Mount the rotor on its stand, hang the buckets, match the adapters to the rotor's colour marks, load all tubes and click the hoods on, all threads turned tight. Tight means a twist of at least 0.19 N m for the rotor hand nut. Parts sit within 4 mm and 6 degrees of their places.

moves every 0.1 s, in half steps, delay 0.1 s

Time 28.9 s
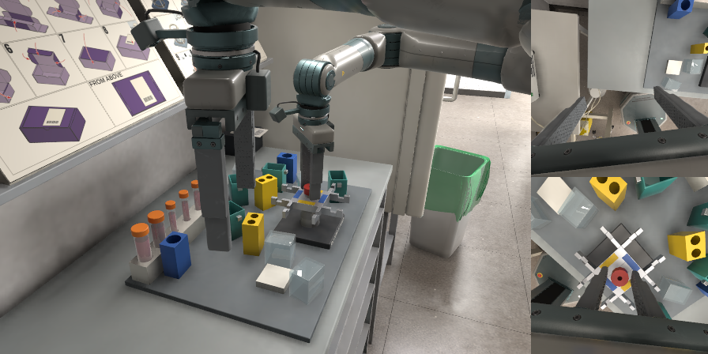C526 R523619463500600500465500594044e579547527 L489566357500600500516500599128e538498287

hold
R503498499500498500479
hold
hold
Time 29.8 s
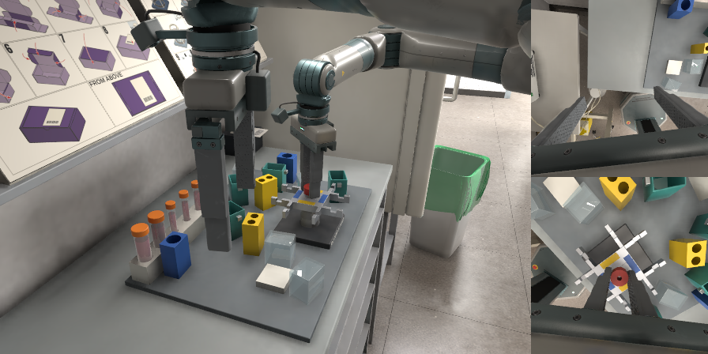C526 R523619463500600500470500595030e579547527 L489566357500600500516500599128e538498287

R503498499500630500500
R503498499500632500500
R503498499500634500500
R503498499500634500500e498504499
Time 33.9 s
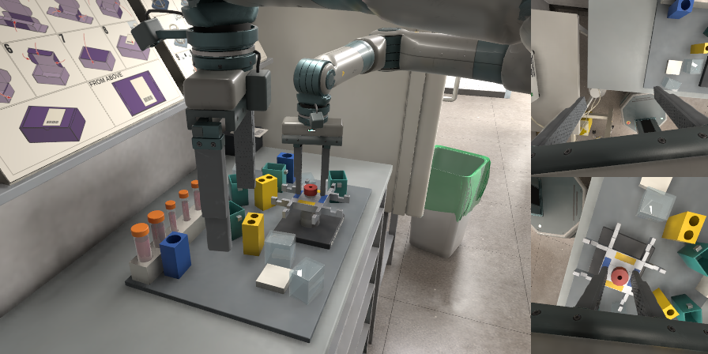C526 R523618463500600500401500512044e580549528 L489566357500600500516500599128e538498287

R503498499502374501500
R503498499500368500500
R503498499500366500500e498496499
R503498499500366500500
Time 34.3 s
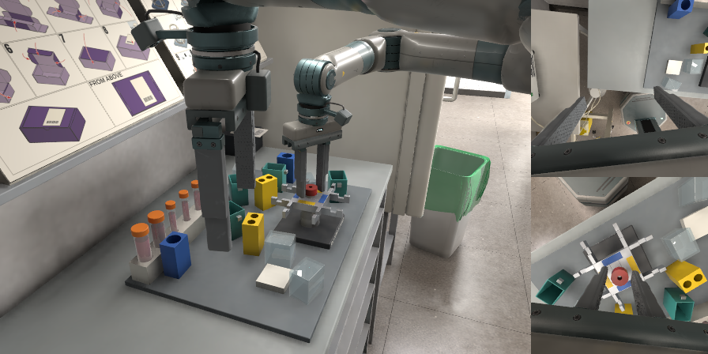C526 R523618463500600500420500440044e580549527 L489566357500600500516500599128e538498287

R501498498500366500500
R501498498500366500500
R501498498500366500500e496494498
R503498499500366500500
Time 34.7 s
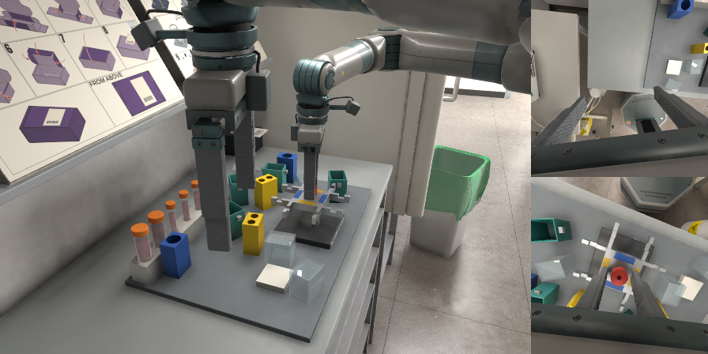C526 R523619463500600500490500400044e579549527 L489566357500600500516500599128e538498287

R503498499500366500500
R503498499500366500500
R503498499500366500500
R503498499500366500500e498496499
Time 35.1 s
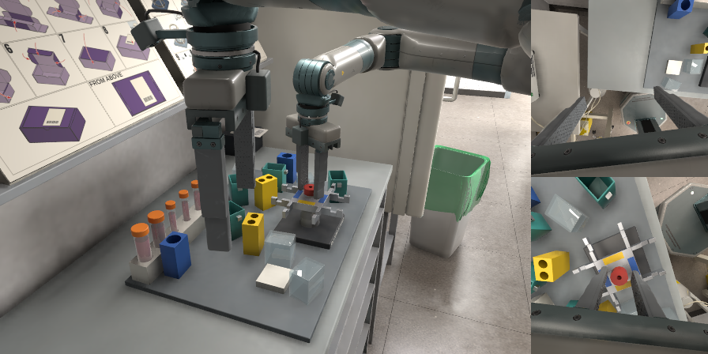C526 R523618463500600500567500426044e579548527 L489566357500600500516500599128e538498287

R503498499500366500500
R503498499500366500500
R503498499500366500500
R503498499500366500500
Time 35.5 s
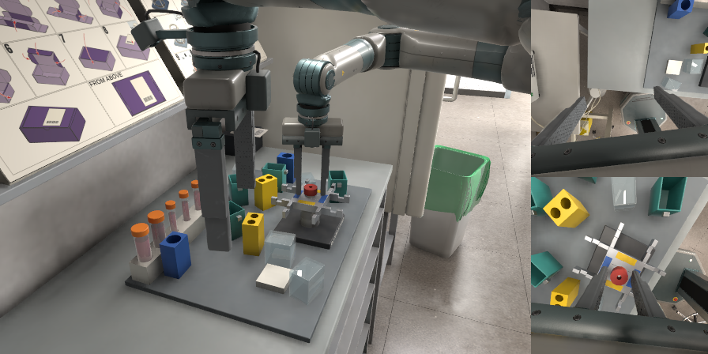C526 R523619463500600500600500499044e579547527 L489566357500600500516500599128e538498287

R502498501500366500500e494494495
R502498501500368500500
R501498498500368500500
R503498499500366500500
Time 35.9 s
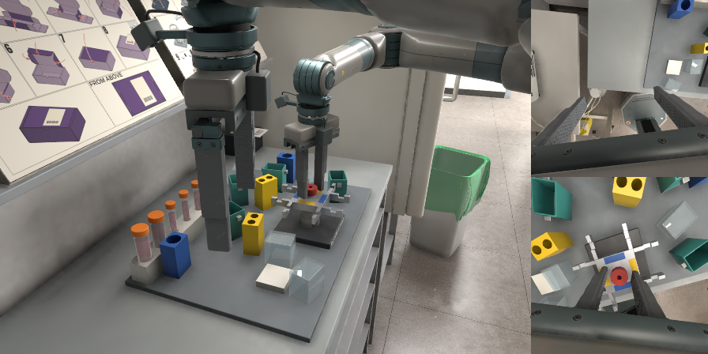C526 R523618463500600500568500573044e579547527 L489566357500600500516500599128e538498287

R503498499502366501500
R503498499502366501500e498498499
R501498498500366500500
R501498498500390500500
